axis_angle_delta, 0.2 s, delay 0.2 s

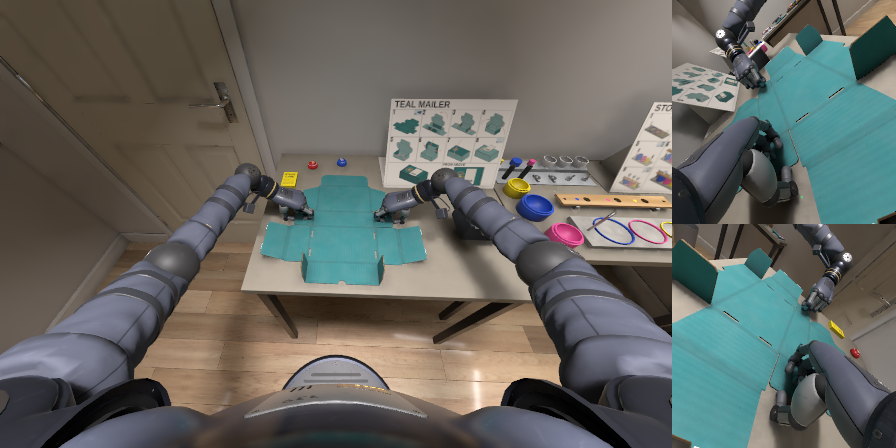R 592 -177 -2, 1 12 -99, 4 99 12, 16, tips 17 25 106, 18 69 107, 6 43 74, -10 40 66, -21 39 60. L 603 125 -2, 0 -12 -99, 4 99 -12, 16, tips 17 -25 106, 18 -69 107, 6 -43 74, -10 -40 66, -22 -39 60. Base. Head 0 53. Camera 123 0 607, 61 0 -80, 0 -100 0

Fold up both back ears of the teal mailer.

right position: 0.0 0.5 1.1; rotation: 0.62 0.78 0.11 0.3; gripper: 1.6; thumb: 0.0 0.0 0.1; index: 0.0 0.0 0.0; middle: 0.0 0.0 0.0; little: 0.0 0.0 0.0
left position: 0.0 -0.6 1.1; rotation: -0.57 0.82 0.06 0.3; gripper: 1.6; thumb: 0.0 0.0 0.1; index: 0.0 0.0 0.0; middle: 0.0 0.0 0.0; little: 0.0 0.0 0.0
base: 0.0 0.0 0.0
head: 0.1 0.0
